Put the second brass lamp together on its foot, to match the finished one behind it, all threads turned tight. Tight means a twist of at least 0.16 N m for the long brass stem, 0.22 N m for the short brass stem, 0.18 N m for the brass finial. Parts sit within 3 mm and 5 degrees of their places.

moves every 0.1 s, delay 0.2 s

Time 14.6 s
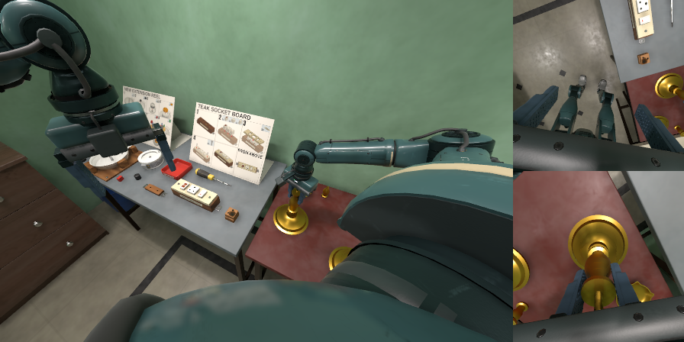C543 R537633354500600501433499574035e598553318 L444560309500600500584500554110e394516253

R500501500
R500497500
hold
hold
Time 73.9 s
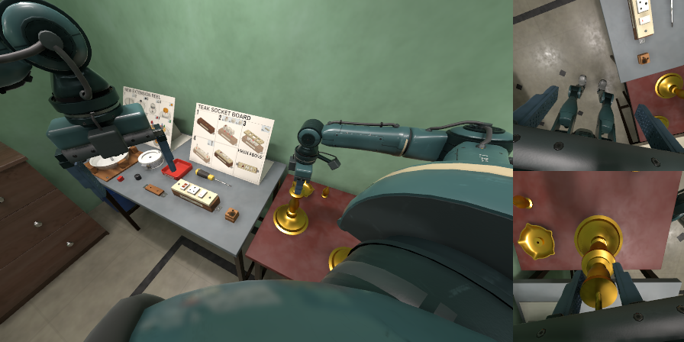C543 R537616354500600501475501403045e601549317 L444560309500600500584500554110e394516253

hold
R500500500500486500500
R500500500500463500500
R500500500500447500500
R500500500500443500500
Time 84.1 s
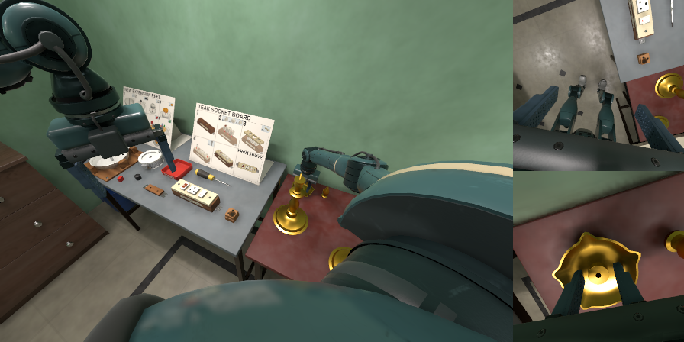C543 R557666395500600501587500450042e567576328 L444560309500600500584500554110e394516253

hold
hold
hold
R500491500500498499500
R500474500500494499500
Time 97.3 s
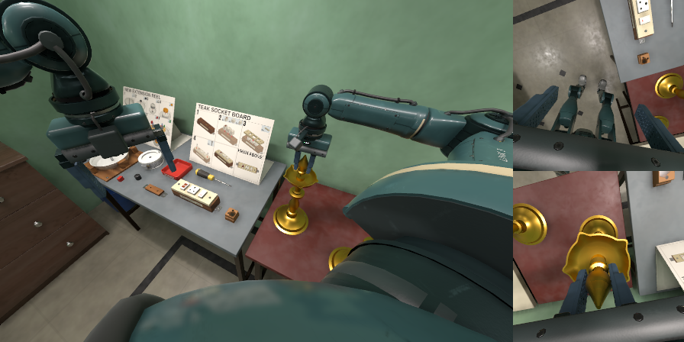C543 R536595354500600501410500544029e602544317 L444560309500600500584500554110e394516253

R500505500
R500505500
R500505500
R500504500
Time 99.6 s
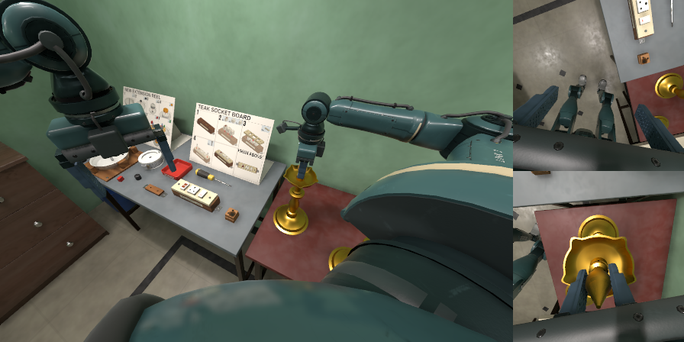C543 R537599354500600500541500591029e602545317 L444560309500600500584500554110e394516253

R500499500500557500500
R500499500500557500500
R500499500500557500500
R500499500500556500500
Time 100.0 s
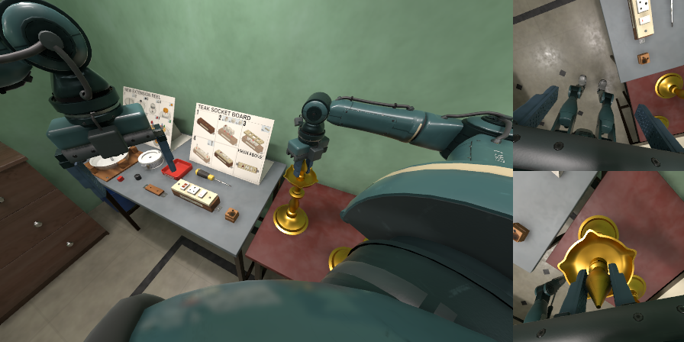C543 R537599354500600500595500533029e602545316 L444560309500600500584500554110e394516253

R500499500500557500500
R500499500500557500500
R500499500500557500500e501497500
R500499500500556500500
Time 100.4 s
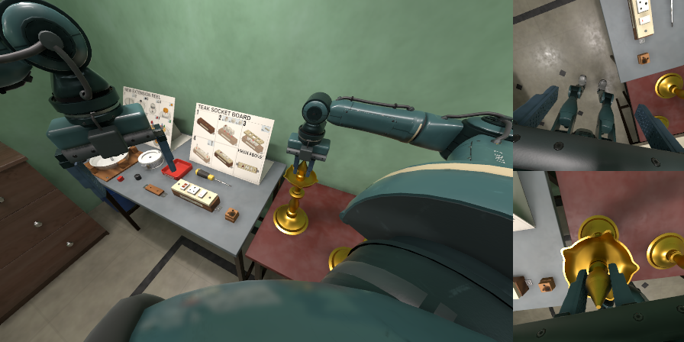C543 R537599354500600500583501444029e602545316 L444560309500600500584500554110e394516253

R500499500500556500500
R499499500500557500500
R499499500500553500500
R500499500500534500500
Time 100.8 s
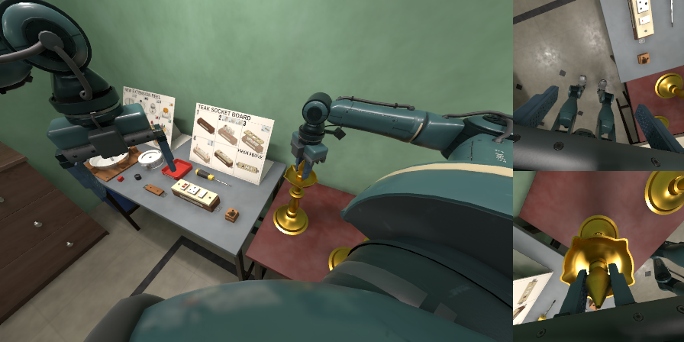C543 R537599354500600500527501404029e602545316 L444560309500600500584500554110e394516253

R500499500500514500500
hold
hold
R499500500500499500511
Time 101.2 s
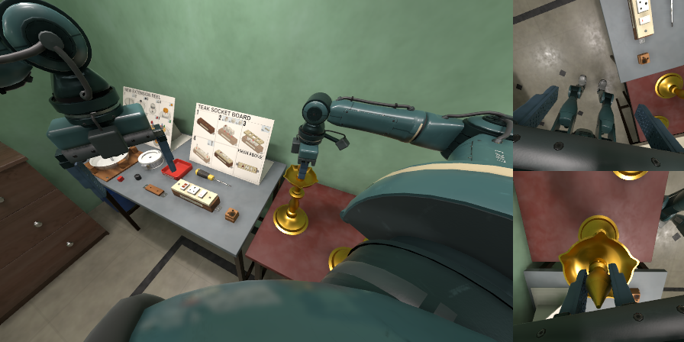C543 R537599354500600501476500403029e602545316 L444560309500600500584500554110e394516253

hold
hold
hold
R501500500500496500500
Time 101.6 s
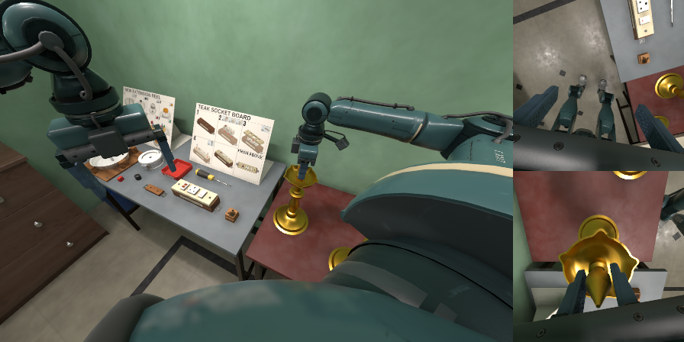C543 R536599354500600501476501403038e602545316 L444560309500600500584500554110e394516253

R501500500500477500500
R500500500500457500500
R500500500500446500500
R500500500500443500500
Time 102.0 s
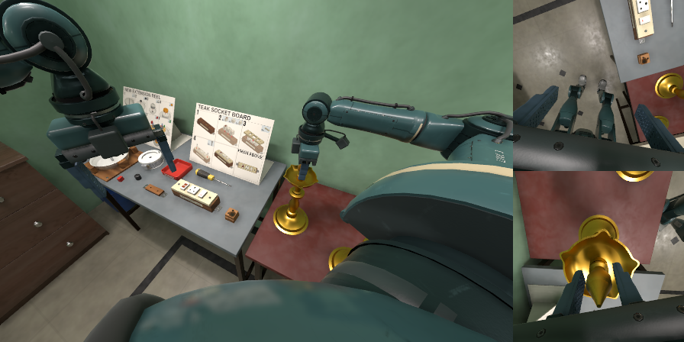C543 R537599354500600501489501401040e602545316 L444560309500600500584500554110e394516253

R500500500500443500500
R500500500500443500500
R500500500500443500500
R500500500500443500500
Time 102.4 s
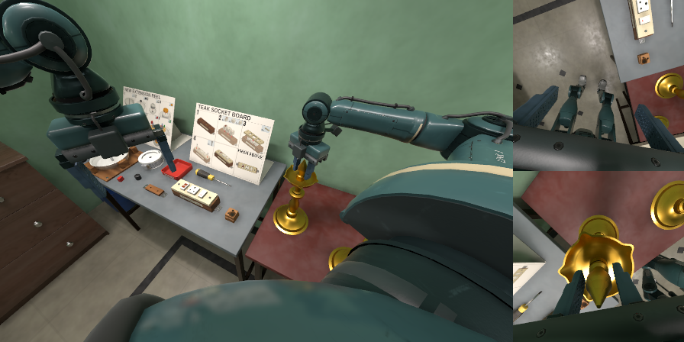C543 R537599354499600501564501423040e602545316 L444560309500600500584500554110e394516253

R500500500500443500500
R500500500500443500500
R500500500500443500500e500497501
R500500500500443500500
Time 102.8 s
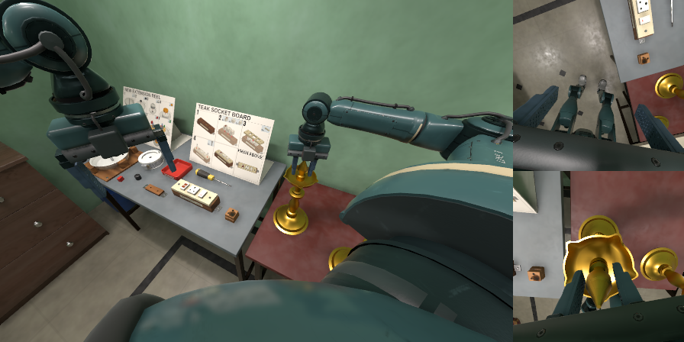C543 R537599354499600500600501494040e602545316 L444560309500600500584500554110e394516253

R500500500501443500500
R500500499500443500500
R500500500500443500500
R500500500500443500500
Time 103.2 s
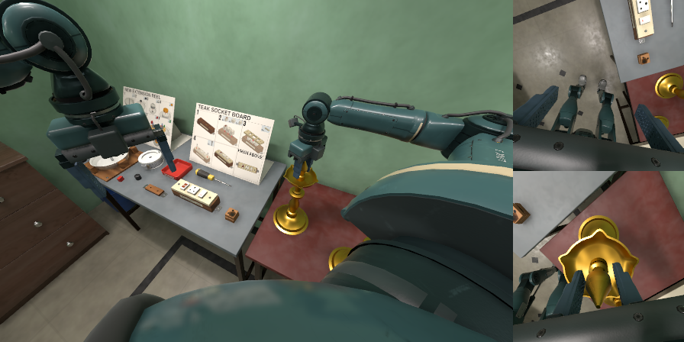C543 R537599354499600501572500569040e602545316 L444560309500600500584500554110e394516253

R500500500500443500500
R500500500500443500500
R499500500500443500500
R500500500501443500500
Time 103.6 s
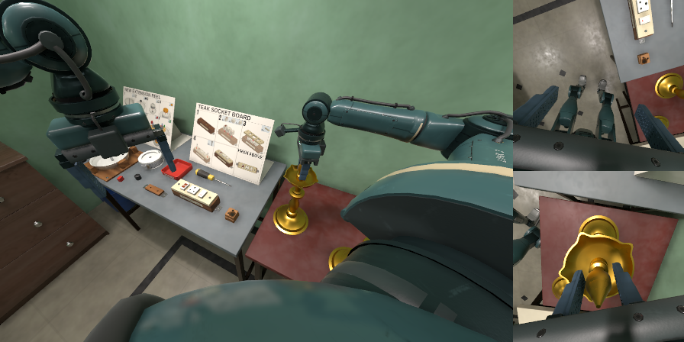C543 R537599354500600500488500599040e602545316 L444560309500600500584500554110e394516253

R500500500501443500500
R500500500500443500500
R500500500500443500500
R500500500500447500500
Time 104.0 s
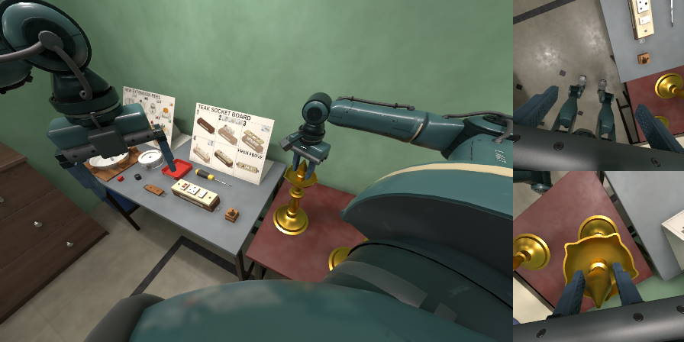C543 R537599354500600501419499559040e602545316 L444560309500600500584500554110e394516253

R500500500500466500500
R500500500500487500500
hold
hold
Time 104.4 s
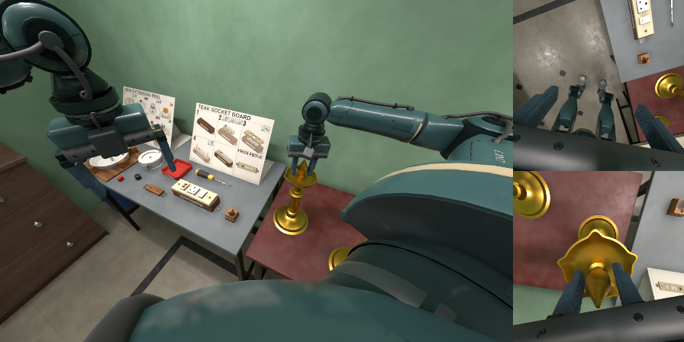C543 R536599354500600500400500504040e602545316 L444560309500600500584500554110e394516253

R500500500500500500476
hold
hold
hold
